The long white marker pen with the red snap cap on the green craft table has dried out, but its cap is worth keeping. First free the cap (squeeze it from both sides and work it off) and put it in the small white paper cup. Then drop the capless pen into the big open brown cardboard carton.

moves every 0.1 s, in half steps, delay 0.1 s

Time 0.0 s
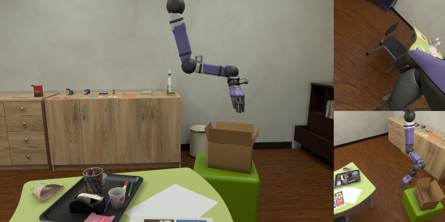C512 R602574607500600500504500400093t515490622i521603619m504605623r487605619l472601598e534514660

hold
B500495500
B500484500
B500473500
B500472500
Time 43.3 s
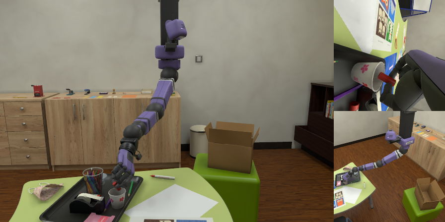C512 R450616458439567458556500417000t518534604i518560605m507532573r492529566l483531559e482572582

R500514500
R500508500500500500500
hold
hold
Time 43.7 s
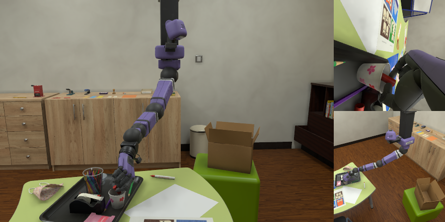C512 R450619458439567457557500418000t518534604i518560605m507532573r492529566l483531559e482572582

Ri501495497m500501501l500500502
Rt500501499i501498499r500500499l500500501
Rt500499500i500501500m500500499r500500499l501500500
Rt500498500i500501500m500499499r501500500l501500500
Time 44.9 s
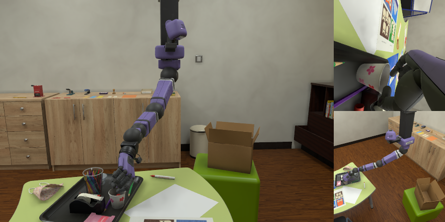C512 R450619458439567458557500418008t518528604i518567606m507534582r492530574l482531566e482572581

Rm500501503
hold
Rr500500501l500501502
hold
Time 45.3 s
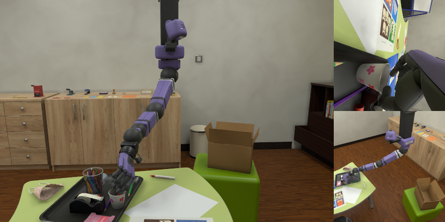C512 R450619458439567458557500418009t518528604i518567605m506536586r492531577l482532569e482572581

hold
R501486502
R504466507
R516458523502504496500
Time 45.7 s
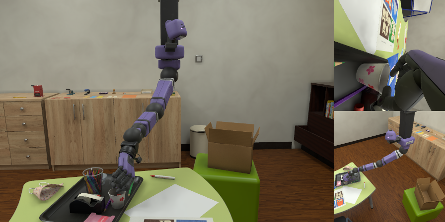C512 R450618458439567458557500418009t518528604i518567605m506536587r492531578l482532570e482572582

R533468543504512489500
R548482561506520479500
R555494569507528468500
R554498567505532462500
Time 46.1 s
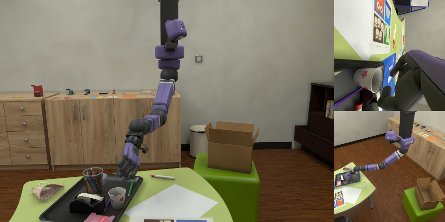C512 R456611467442572464550497414009t518528604i518567605m506536587r492531578l482532570e487584588

R551500564504532461500
R549502566502532459500
R545502567499532459500
R543508571498530457500
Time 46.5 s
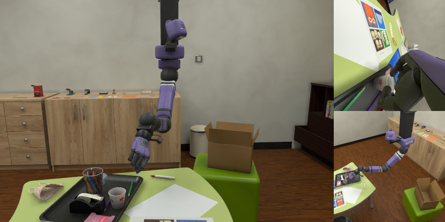C512 R468612481458588477528488405009t518528604i518567605m506536587r492531578l482532570e493595596

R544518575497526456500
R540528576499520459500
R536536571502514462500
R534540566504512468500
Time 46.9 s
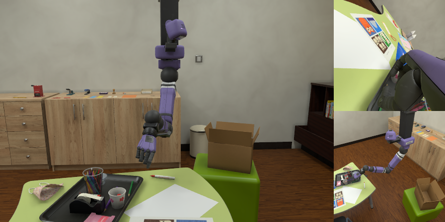C512 R478615497482596481505481402009t518528604i518567605m506536587r492531578l482532570e494605608

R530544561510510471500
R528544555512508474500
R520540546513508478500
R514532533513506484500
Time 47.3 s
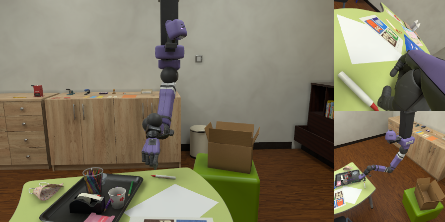C512 R486623511501599486494486401009t518528604i518567605m506536587r492531578l482532570e490610617

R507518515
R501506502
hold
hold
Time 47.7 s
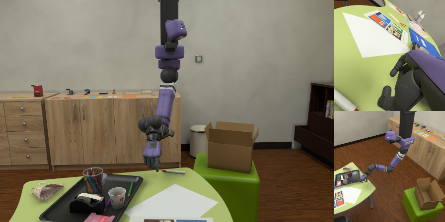C512 R488627515507599491490492401009t518528604i518567605m506536587r492531578l482532570e488610617

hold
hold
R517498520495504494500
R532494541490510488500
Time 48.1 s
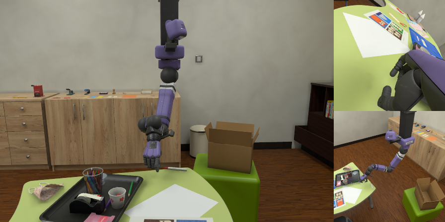C512 R488627515508599491490492401009t518528604i518567605m506536587r492531578l482532570e488610617

R543498561490508488500
R546500561489504491500
R545502557489504491500
R546506555491506489500
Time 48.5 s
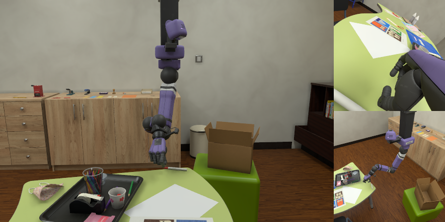C512 R496626525515598483485486402009t518528604i518567605m506536587r492531578l482532570e493616629

R541510552494506492500
R533510543495506494500
R518506524
hold
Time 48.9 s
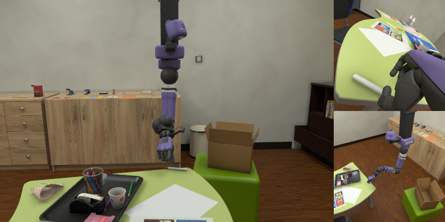C512 R505627536520595478479482404009t518528604i518567605m506536587r492531578l482532570e499621646

R497500497500502500500
hold
hold
hold
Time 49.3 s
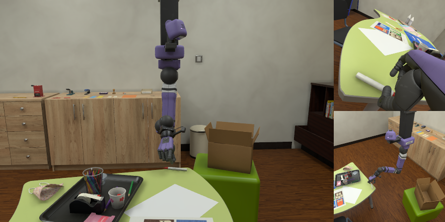C512 R505628537520595477478482404009t518528604i518567605m506536587r492531578l482532570e500621648

hold
hold
R513508494504500499500
R524516488507500496500
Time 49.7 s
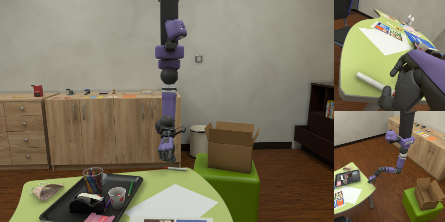C512 R505628537520595477478482404009t518528604i518567605m506536587r492531578l482532570e500621648

R527522488510500497500
R519526492513500500500
R513526497514498498500
R506522498512498498500
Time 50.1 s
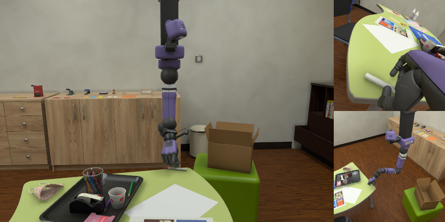C512 R510632535521596484478489403009t518528604i518567605m506536587r492531578l482532570e501621645

R499518498509500498500
R501516502506500498500
R501510502504500499500
hold
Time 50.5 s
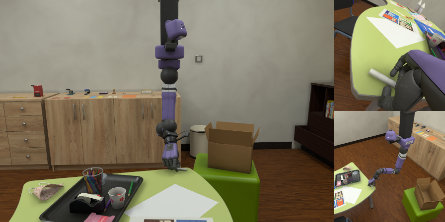C512 R511636535523597491478496402009t518528604i518567605m506536587r492531578l482532570e500620641

hold
hold
Rt500504501i500496500
hold
